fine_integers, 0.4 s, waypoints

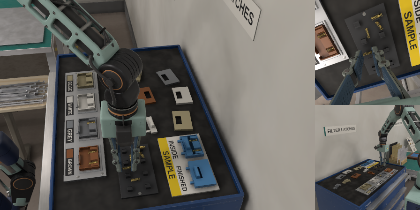R 492 -305 44, 0 0 -100, 100 -10 0, 23. Camera 454 -837 716, 15 73 -67, 98 -18 2
49214,-30524,4445,23255,21086,-38,2255

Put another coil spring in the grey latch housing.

43102,-20272,5454,21703,20992,1750,2073
